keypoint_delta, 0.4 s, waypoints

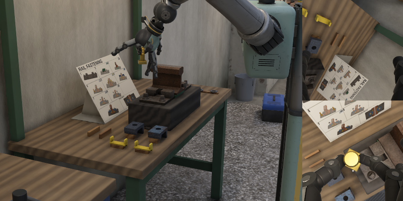R -35 394 2019, -36 82 44, 77 -1 64, 15, tips 0 -18 144, 23 78 145, 0 15 145, -23 78 145. L -72 373 1686, -55 82 16, -84 -54 -9, 126, tips 0 75 145, 23 -102 129, 0 -74 147, -23 -103 129. Base. Camera 752, 0 30 95, 100 0 0

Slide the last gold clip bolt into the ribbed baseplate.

R519613500566500545551500509t500514494m500478490r500500500 L500500500t500500500i500500500m500500500r500500500 B500500500
